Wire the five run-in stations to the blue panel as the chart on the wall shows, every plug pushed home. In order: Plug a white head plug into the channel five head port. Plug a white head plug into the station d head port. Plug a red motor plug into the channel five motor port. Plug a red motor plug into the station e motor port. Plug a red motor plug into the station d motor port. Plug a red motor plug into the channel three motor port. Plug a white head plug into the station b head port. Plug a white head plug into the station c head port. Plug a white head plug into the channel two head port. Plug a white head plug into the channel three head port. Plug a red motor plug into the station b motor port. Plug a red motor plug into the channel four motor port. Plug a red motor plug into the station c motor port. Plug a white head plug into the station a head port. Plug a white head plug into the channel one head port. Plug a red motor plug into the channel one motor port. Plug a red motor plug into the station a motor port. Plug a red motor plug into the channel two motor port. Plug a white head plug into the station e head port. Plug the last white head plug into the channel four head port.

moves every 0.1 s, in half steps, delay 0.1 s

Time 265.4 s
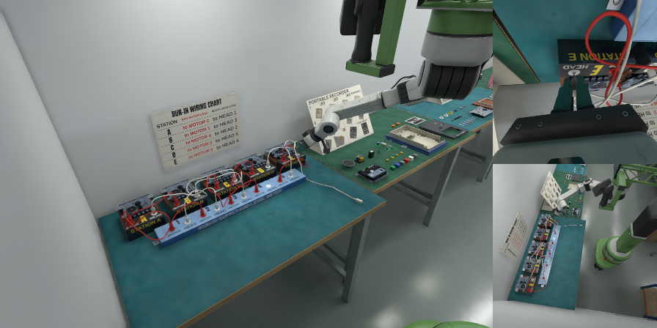C532 R552681566452577541435499424012e646593515

R500520500e487500505
R498522501499500498500e478492510
R497522503498500494500e473488512
R497522503e476494509
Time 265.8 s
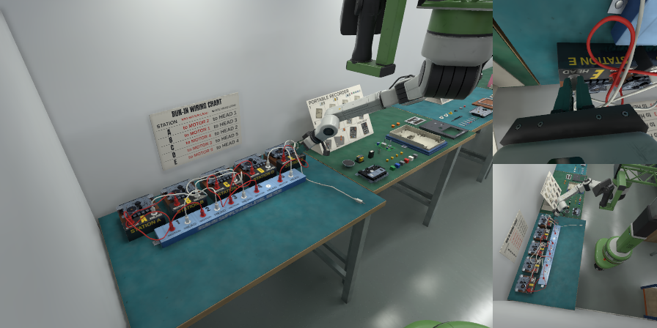C532 R551684566452578541435500424012e643592516

R499512503
R501508502500500500500
R502504499503500501500
R502502499
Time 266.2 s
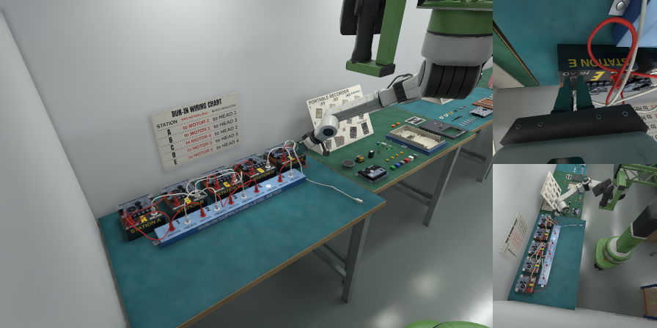C532 R552684566452577542435500424012e644592516

hold
hold
R500502500499500498514
hold
hold
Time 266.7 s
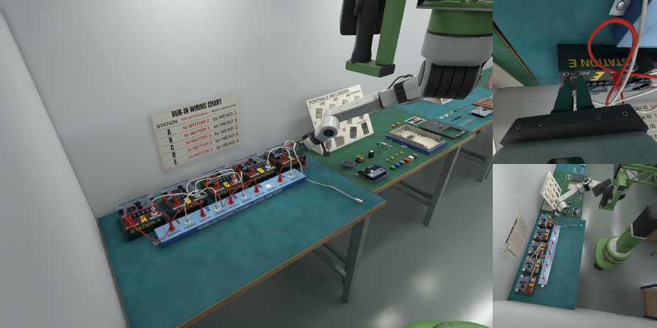C532 R552684566452577542435500424012e643592516

hold
hold
hold
R502498499
R505494496
